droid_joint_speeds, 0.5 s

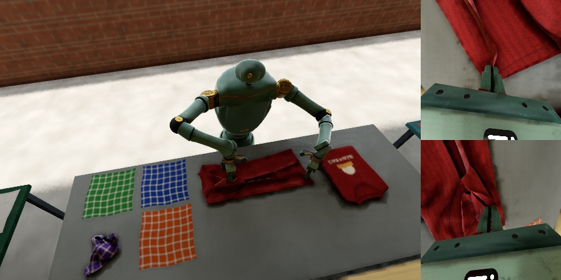R joints 120 46 -109 109 -126 83 -47, 579 -214 919, 38 -1 -93, 93 -2 38, 4. L joints 70 50 -58 93 98 -86 -74, 606 254 828, 30 -29 -91, -64 65 -42, 4. Torso joints 223. Base. Camera 1097 -378 1955, -62 8 -78, 18 98 -4

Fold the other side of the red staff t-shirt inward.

[-0.19, 0.11, -0.10, 0.36, -0.38, -0.10, 0.39, 0.95, 0.00, 0.00, 0.00, 0.00, 0.00, 0.00, 0.00, 0.95, 0.000, 0.000, 0.000, 0.000]
